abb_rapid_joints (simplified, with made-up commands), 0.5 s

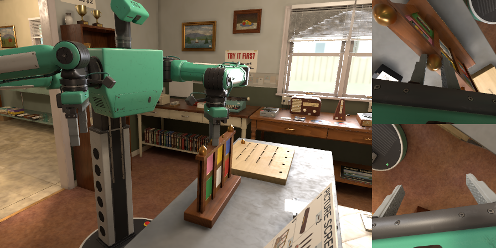R joints 100 81 -89 123 -83 98 -12, 436 -412 320, 0 0 -100, 82 -58 0, 110. L joints 88 13 -88 84 88 -91 -54, 607 -27 252, 0 0 -100, -81 58 0, 25. Torso joints 722. Base. Camera 1106 -704 527, -66 71 -25, 73 68 1
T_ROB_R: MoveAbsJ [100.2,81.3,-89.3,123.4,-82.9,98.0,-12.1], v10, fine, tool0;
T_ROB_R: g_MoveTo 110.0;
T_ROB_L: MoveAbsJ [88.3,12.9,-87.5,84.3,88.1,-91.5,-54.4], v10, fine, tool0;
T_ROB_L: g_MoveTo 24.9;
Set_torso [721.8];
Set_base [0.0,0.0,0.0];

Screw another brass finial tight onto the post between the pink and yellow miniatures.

T_ROB_R: MoveAbsJ [101.9,81.2,-90.4,123.2,-82.4,98.3,-12.1], v20, fine, tool0;
T_ROB_L: MoveAbsJ [89.5,12.9,-88.5,84.0,89.5,-91.0,-118.9], v10, fine, tool0;
T_ROB_L: g_MoveTo 0.0;
Set_torso [717.1];
